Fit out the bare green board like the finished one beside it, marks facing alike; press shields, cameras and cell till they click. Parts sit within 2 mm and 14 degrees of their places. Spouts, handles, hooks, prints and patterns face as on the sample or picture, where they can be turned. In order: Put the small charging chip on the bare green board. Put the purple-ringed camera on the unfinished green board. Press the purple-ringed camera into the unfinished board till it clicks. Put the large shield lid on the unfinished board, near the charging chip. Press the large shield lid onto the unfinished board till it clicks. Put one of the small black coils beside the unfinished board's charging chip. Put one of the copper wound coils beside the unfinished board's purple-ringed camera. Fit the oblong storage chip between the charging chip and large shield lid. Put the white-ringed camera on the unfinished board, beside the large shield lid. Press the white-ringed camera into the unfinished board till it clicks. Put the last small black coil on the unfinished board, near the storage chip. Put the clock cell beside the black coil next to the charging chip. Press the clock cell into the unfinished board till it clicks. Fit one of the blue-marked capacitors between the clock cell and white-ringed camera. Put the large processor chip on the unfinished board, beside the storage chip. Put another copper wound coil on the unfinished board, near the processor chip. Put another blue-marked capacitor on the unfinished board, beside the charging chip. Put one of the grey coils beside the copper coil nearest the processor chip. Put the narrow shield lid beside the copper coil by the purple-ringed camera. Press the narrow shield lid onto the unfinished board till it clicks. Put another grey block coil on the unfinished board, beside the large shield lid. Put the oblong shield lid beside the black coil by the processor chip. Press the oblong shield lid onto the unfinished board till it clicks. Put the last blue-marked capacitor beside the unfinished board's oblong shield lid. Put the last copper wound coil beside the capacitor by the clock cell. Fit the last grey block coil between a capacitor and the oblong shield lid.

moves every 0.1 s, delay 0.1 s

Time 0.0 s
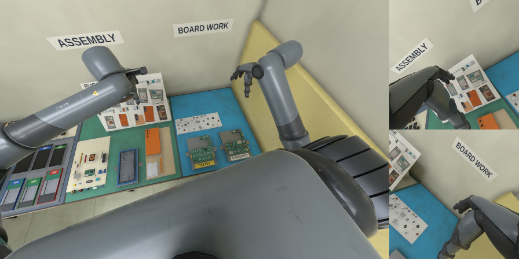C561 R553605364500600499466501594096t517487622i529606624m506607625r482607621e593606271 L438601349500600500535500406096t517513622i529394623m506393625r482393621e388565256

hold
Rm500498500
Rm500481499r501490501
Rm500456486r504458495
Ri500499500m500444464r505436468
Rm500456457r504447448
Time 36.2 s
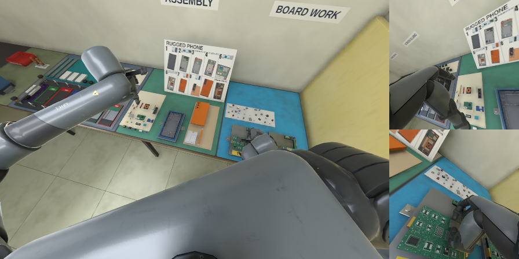C561 R574663320499600500542500591007t517529607i525562609m506544568r487542560e579599209 L437601349500600500535500406096t517513622i529394623m506393625r482393621e388565256

Ri500502500m500500501r500500501
hold
Rt500501500m500500503r500499503
Rm500500504r500499504
Rm500500504r500499505
Rm500500503
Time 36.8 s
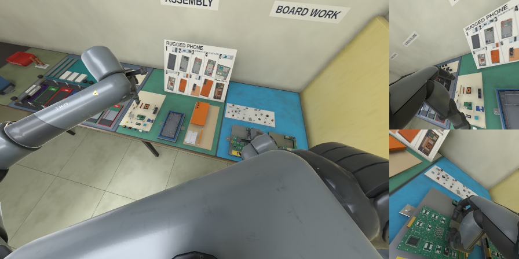C561 R574663320499600500542500591009t517528608i526564609m506544571r487541563e579599209 L437601349500600500535500406096t517513622i529394623m506393625r482393621e388565256

R501498499m500500502
R502495499r500500501
R503494499t500504500i499495500m500500501
hold
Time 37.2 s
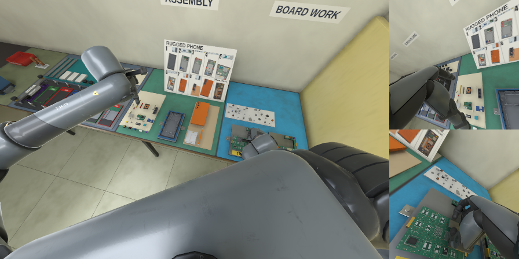C561 R575662320499600500542500591009t517529608i526564609m506544574r487540566e579599209 L437601349500600500535500406096t517513622i529394623m506393625r482393621e388565256

Ri499495500
Rt500502500i499495500
Ri499495500
Rt500502500i499495500
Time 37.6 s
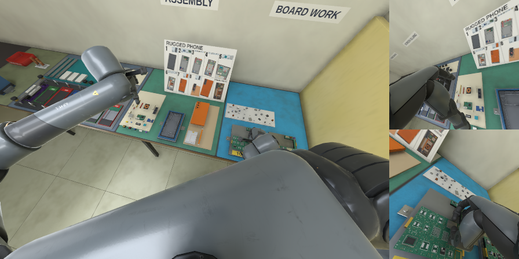C561 R575661319499600500542500591002t517532608i525558609m506544575r487540566e580599208 L437601349500600500535500406096t517513622i529394623m506393625r482393621e388565256

Rt500503500i499495500
Rt500504500i499495500
Rt501504500
Rt500505500
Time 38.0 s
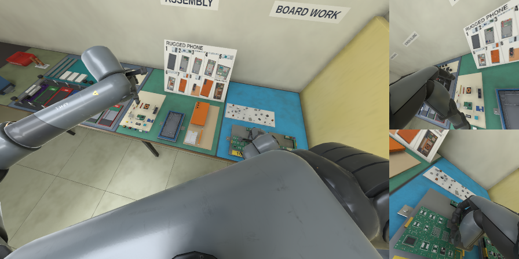C561 R575662319499600500542500591000t517535608i524552609m506544575r487540566e580599208 L437601349500600500535500406096t517513622i529394623m506393625r482393621e388565256

R500501500t500504500
R500503500t500505500
R500504500t501501499i500498499
R500504500t501502498i500497498m500500498r500500498
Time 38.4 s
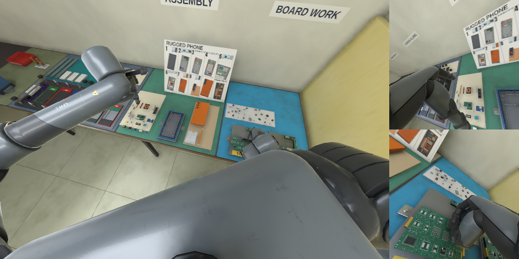C561 R575662319499600500542500591000t517539608i524551610m506544575r487540566e580599208 L437601349500600500535500406096t517513622i529394623m506393625r482393621e388565256

R500506500t501504498i500495497m500500497r500500497
R500507500t501504498
R500508499m500500497r500500497
R501509499m500500497r500500497
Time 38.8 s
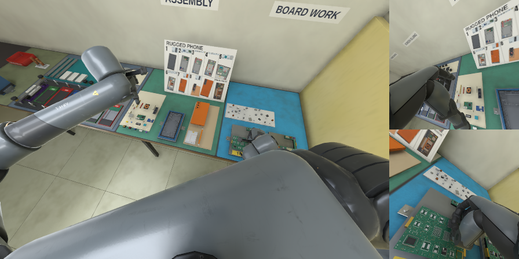C561 R575663320499600501542500591000t517539607i524550608m506544572r487540564e580599209 L437601349500600500535500406096t517513622i529394623m506393625r482393621e388565257

R501509499
R500509499m500500497r500500497
Rm500500497
Rm500500497r500501497
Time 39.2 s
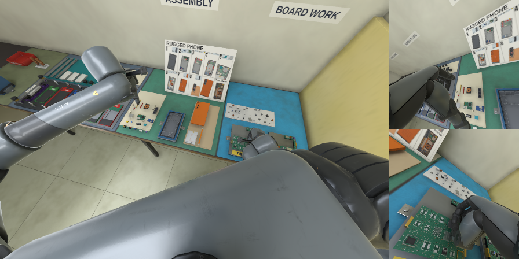C561 R575663320499600501542499591000t517539606i524549607m506544569r487540560e580599209 L438601349500600500535500406096t517513622i529394623m506393625r482393621e388565257

Rm500500497
R500507499
R500505499m500501498r500501499
R500503499
R500501499
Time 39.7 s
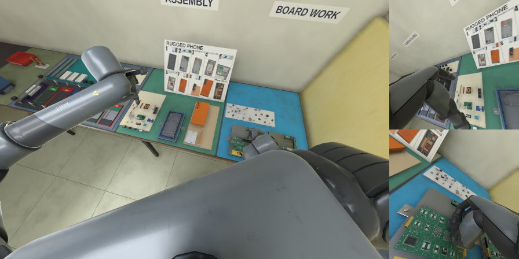C561 R575663320499600501542500591000t517539606i524549608m506544565r487542558e579599209 L438601349500600500535500406096t517513622i529394623m506393625r482393621e388565257

R500499499
R500497500
R500495500
R500492500
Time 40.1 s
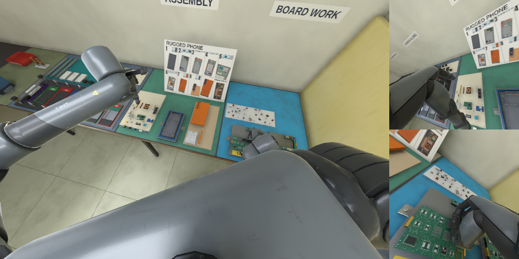C561 R575662319499600500542500591000t517539607i524549608m506545564r487542557e579599208 L437601349500600500535500406096t517513622i529394623m506393625r482393621e388565256

R500492504t501503499i500498499m500500501
R501492511t501499500i501503500m500499504r500499504
R501495522t501495500i501509500m500500506r500498508
R501498535500499500500t500493500i501510500m500500506r500498508e511517534
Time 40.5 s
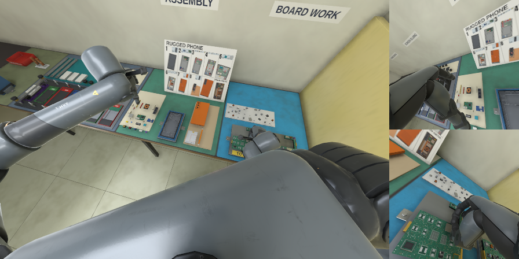C561 R575659322499600500542500591000t517539607i524550609m506544565r487542558e580600210 L437601349500600500535500406096t517513622i529394623m506393625r482393621e388565257

R501500545m500500506
R502501551500499500500m500500505r500500503
R502501552500499500500
R501501549500499500500m500500502
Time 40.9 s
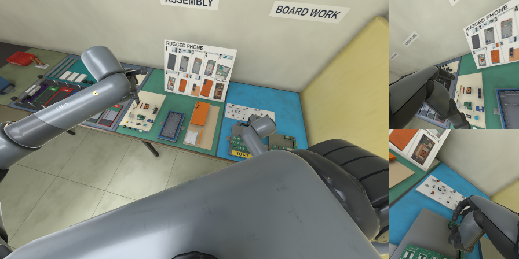C561 R576658340500600500541501591003t517533607i525560609m506544573r487540566e584608228 L437601349500600500535500406096t517513622i529394623m506393625r482393621e388565256

R501502539500499500500
R501503526
R501502514501499500500
R500501505
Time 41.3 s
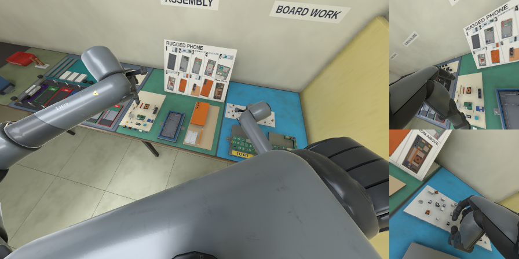C561 R577659357500600499540501592004t517532607i525560609m506544575r487540567e584612245 L437601349500600500535500406096t517513622i529394623m506393625r482393621e388565256

hold
hold
hold
R500503500
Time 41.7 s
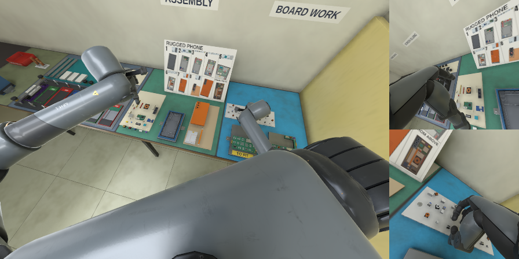C561 R577659359500600500539500592004t517532607i525560609m506544575r487540567e584613246 L437601349500600500535500406096t517513622i529394623m506393625r482393621e388565256

R500506500500499501500
R500508499
R500509499
R499508500
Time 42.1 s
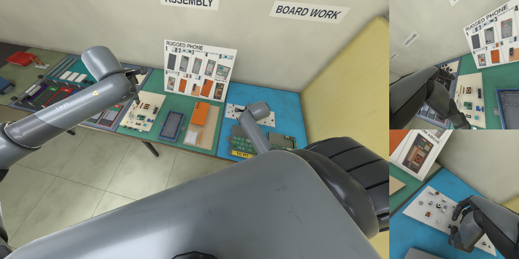C561 R577662359499600500538501592004t517532607i525560609m506544575r487540567e584613246 L437601349500600500535500406096t517513622i529394623m506393625r482393621e388565256

R500506500
R500504500
R500502500t501503500i500498500
Rt500505500i499495500
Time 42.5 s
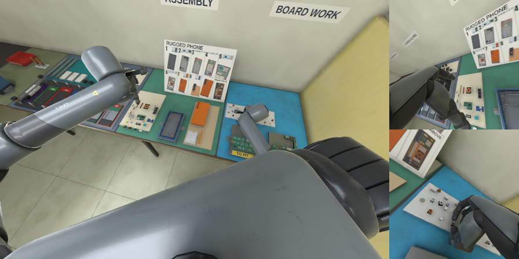C561 R576665359499600500539501592004t517532607i525560609m506544575r487540567e583613246 L437601349500600500535500406096t517513622i529394623m506393625r482393621e388565256

hold
R500500500t500504500i500495500
Ri499495500
Rt500499500i500498500
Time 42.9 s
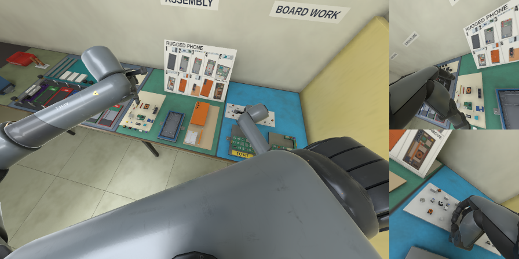C561 R576665359499600500538501592000t517537607i525555609m506544575r487540567e583613246 L437601349500600500535500406096t517513622i529394623m506393625r482393621e388565256

Rt501500499i500499498m500500499r500500499
Rt501502498i500498497m500500497r500500497
Ri500498498
R500497500t501504499i500497499m500500497r500500497
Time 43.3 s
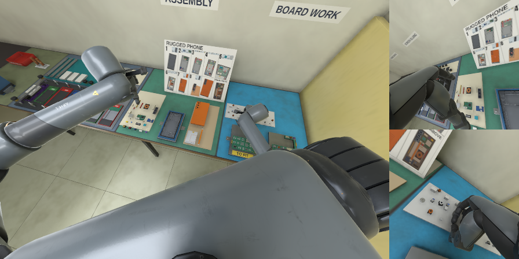C561 R576665359499600500538501592000t517536607i525554608m506544574r487540566e583613246 L437601349500600500535500406096t517513622i529394623m506393625r482393621e388565256

R500494500m500500497r500500497
R500491500m500500497r500500497
R500489498t500504498i500496498m500500497r500500497e506497500
R500488492m500500497r500500497
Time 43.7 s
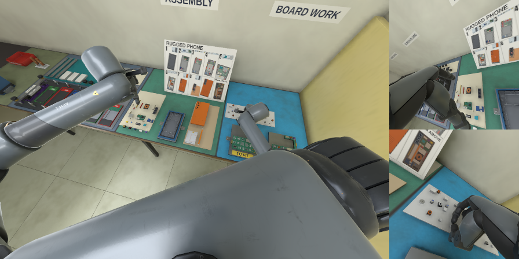C561 R576662359499600500538501592000t518537607i525554609m506544570r487540562e584613246 L437601349500600500535500406096t517513622i529394623m506393625r482393621e388565256

R500489484m500500497
R499491471
R499495459500501500500m500500497r500501498
R498498450
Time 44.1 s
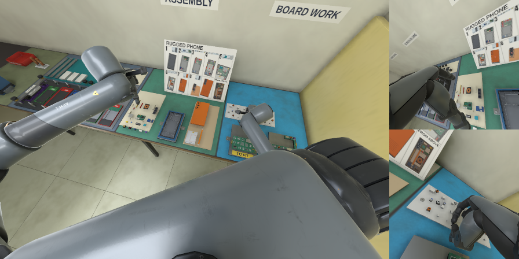C561 R576658351499600500538501592000t517537607i525554609m506544567r487540559e585611239 L437601349500600499535500406096t517513622i529394623m506393625r482393621e388565256

R498499446
R498499445m500501499r500502499e495475447
R498499445499501499500e493470448
R498501449e489469454
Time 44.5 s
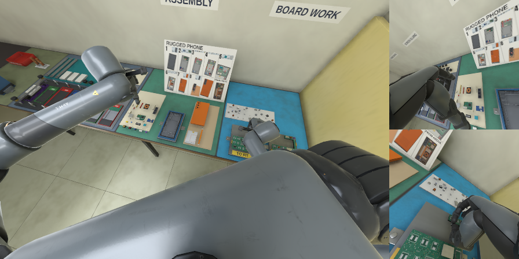C561 R575657328498600500539500592000t517537607i525554609m506544564r487542557e583602216 L437601349500600500535500406096t517513622i529394623m506393625r482393621e388565256

R498503455e493468461
R498504468500500500500e499474474
R499505479e504481486
R500504490e505490494
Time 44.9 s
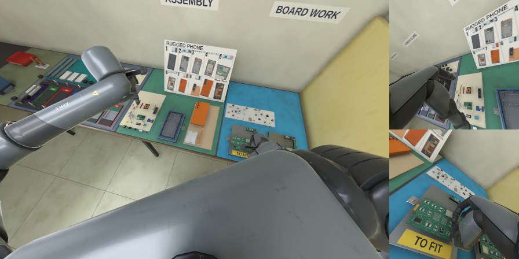C561 R575659309499600500540500592000t517537607i525554609m506545564r486543557e580589199 L437601349500600500535500406096t517513622i529394623m506393625r482393621e388565257

hold
hold
hold
R499502500
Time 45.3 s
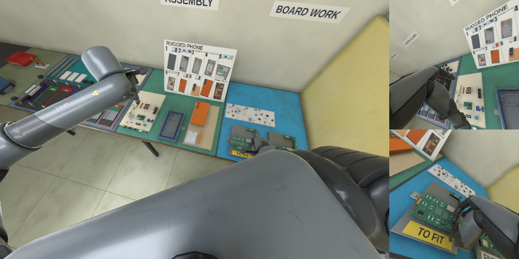C561 R574660306499600500540501592000t517537607i525554609m506545564r486543557e581587198 L437601349500600500535500406096t517513622i529394623m506393625r482393621e388565256

R500504500
R500506500
R500507500
R500505500
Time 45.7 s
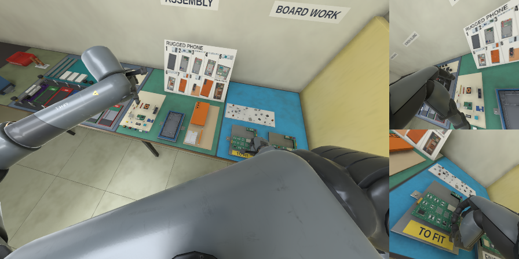C561 R574661306499600500540501592000t517537607i525554609m506545564r486543557e581587198 L437601349500600500535500406096t517513622i529394623m506393625r482393621e388565256

R500503500
R500503500
Rt501503499i500497499
R500501500t500501500i500499500
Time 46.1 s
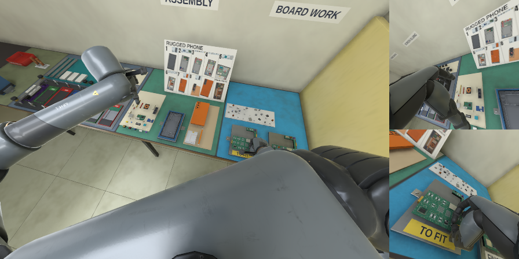C561 R574663306499600500540501592000t517537607i525554609m506545564r486543557e580588198 L437601349500600500535500406096t517513622i529394623m506393625r482393621e388565256

Rt500499500i500501500
Rt500498500i500502500
Rt500497500i500503500
Rt500496500i500505500m500499504r500499503
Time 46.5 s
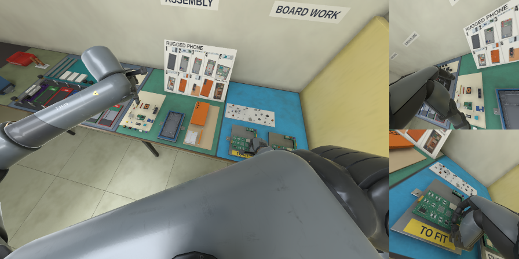C561 R574663306499600500540501592000t517536607i525555609m506545564r486543557e580588198 L437601349500600500535500406096t517513622i529394623m506393625r482393621e388565256

Rm500499507r500498506
Ri500503500m500498508r500497507
Rt501500500m500500506r500499506
Rm500500504
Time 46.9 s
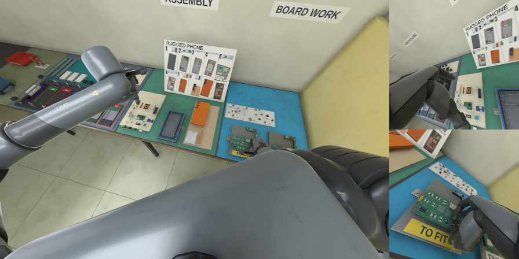C561 R574663306499600500540501592003t517532607i525559609m506544570r487541562e580588198 L437601349500600500535500406096t517513622i529394623m506393625r482393621e388565256

Rr500500503
Rm500500502
hold
hold
R500498500500501499500
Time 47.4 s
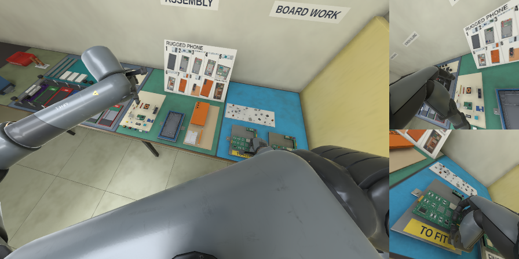C561 R574663306499600500540501592003t517533607i525560609m506544575r487540567e580588198 L437601349500600500535500406096t517513622i529394623m506393625r482393621e388565256

R500496500
R500493500
R501492500
R505491505500499500500
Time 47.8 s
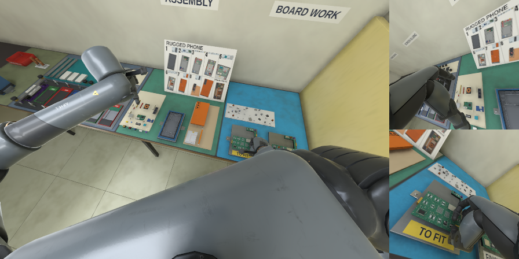C561 R574661306500600500541500591003t517533607i525560609m506544575r487540567e580588198 L437601349500600500535500406096t517513622i529394623m506393625r482393621e388565256

R512492512500497500500
R521495522500494500500
R529498531500492500500
R536500538500491500500
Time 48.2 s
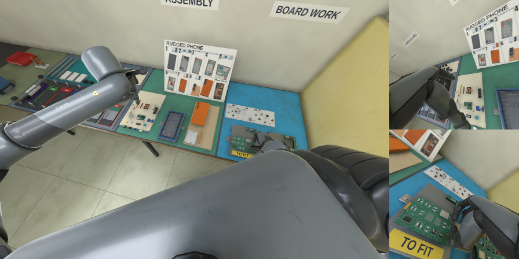C561 R581658314500600500535500594003t517533607i525560609m506544575r487540567e587588202 L438601349500600500535500406096t517513622i529394623m506393625r482393621e388565257

R539500542500490500500e544494539
R539499543500489500500e543489542
R539500542500489500500e538485543
R539500542501490500500e534482544
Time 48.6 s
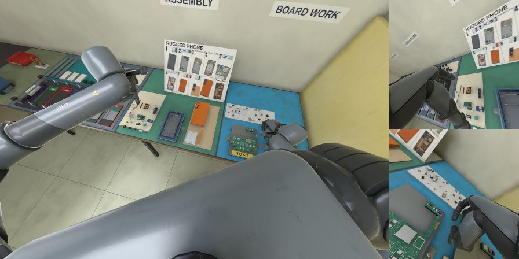C561 R598659332500600499520501598003t517533607i525560609m506544575r487540567e605586219 L437601349500600500535500406096t517513622i529394623m506393625r482393621e388565256

R539501542501490500500e530480546
R536503539500491501500e523481545
R532505534500492501500
R524506525501494500500
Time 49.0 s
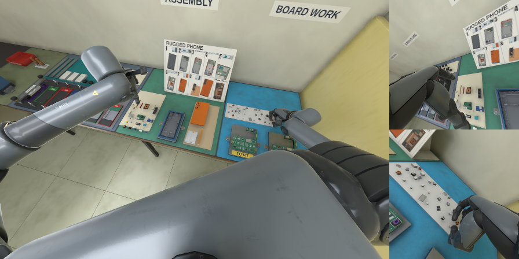C561 R615659350500600499506501600003t517533607i525560609m506544575r487540567e618578239 L437601349500600500535500406096t517513622i529394623m506393625r482393621e388565256

R514506515501496500500
R506504506500498500500
R502501501
hold
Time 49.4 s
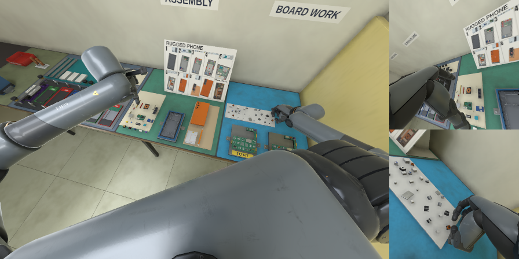C561 R621661356500600499500501600003t517533607i525560609m506544575r487540567e621573250 L437601349500600500535500406096t517513622i529394623m506393625r482393621e388565256

hold
R499503500500499500500
R500506499501498500500
R500507500
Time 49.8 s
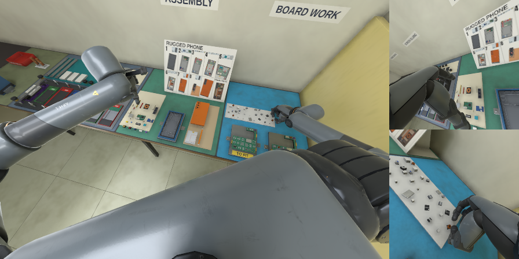C561 R621662356500600500499500600003t517533607i525560609m506544575r487540567e621573251 L437601349500600500535500406096t517513622i529394623m506393625r482393621e388565256

R499508500
R499507500
R500506499
hold
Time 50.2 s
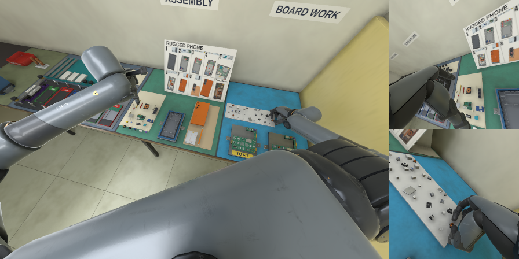C561 R621665356500600500499500600003t517533607i525560609m506544575r487540567e620575251 L437601349500600500535500406096t517513622i529394623m506393625r482393621e388565256

R500502500t500502500i500497500
Rt500505500i500495500
hold
Ri500495500
